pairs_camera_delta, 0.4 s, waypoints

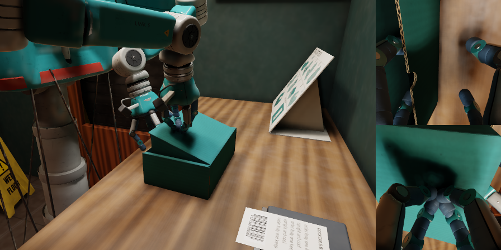R -16 4 603, 2 82 57, -38 -52 76, 7, tips 0 -11 121, 6 0 121, 0 9 121, -6 0 123. L -76 38 687, 34 92 19, -88 38 -30, 80, tips 0 47 123, 45 0 123, 0 -47 123, -47 0 123. Base. Camera 340, 1 -94 -35

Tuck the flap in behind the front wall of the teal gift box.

R: position x=-2 y=+3 z=+2 rotation rx=+0.0 ry=-0.1 rz=+0.1 grip=-7 thumb thumb_x=+0 thumb_y=+20 thumb_z=-14 index index_x=-27 index_y=+0 index_z=-24 middle middle_x=+0 middle_y=-28 middle_z=-24 ring ring_x=+31 ring_y=+0 ring_z=-28 | L: position x=+0 y=-1 z=+0 rotation rx=-0.5 ry=-0.2 rz=-0.9 grip=+1 thumb thumb_x=+0 thumb_y=+0 thumb_z=+0 index index_x=+4 index_y=+0 index_z=-1 middle middle_x=+0 middle_y=+0 middle_z=-1 ring ring_x=+0 ring_y=+0 ring_z=+0
